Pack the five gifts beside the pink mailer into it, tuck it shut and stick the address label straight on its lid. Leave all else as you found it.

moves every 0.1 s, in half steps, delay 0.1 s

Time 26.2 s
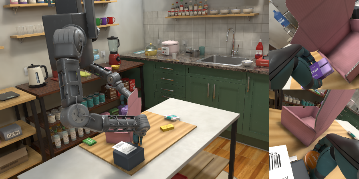C518 R486683553486599500501500600051t515514624i521580625m504580625r488574622e427600486 L475658636500600500413500549043t516483624i521426625m504425625r487427621e386574697

L479502381500474500500t498488499r501502500
L481508387500476500500e450530348
L485532412500480500500e482522399
L490558440500488500500e510524453
L496578471502494499500e532528499
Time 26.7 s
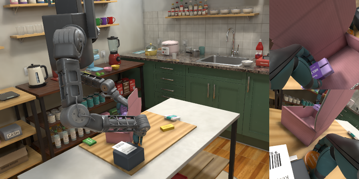C518 R486683552486599500501501600051t515514624i521580625m504580625r488574622e427600486 L470663610500600500405500531043t515483625i521426625m504425625r488426622e372585660

L498584491t500487498i499506499e534528509
L500572500500500500500e528522507
L500552503e522516506
L500534500e520512510
L498526501e517508510
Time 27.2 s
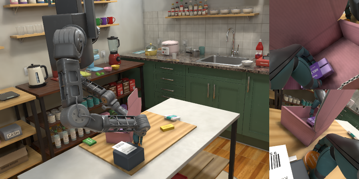C518 R487683553486599500501501600051t515514624i521580625m504580625r488574622e427600485 L470680608500600500404500529043t515483625i521426625m504425625r488426622e379591660

L500514500e511506504
L500506500
Lt501488498
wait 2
Re509494488
Re527484473
